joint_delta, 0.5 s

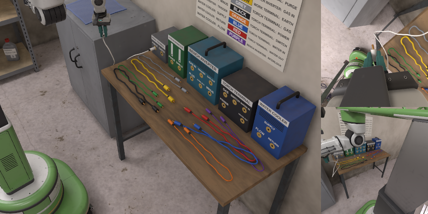R joints -87 78 100 113 -72 -84 -78, 672 191 997, 3 4 -100, 77 -63 0, 15. Torso joints 544. Base. Camera -182 -1402 2085, 45 57 -68, 78 -63 -2

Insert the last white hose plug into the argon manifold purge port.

R555518516511565576692486 B500500500
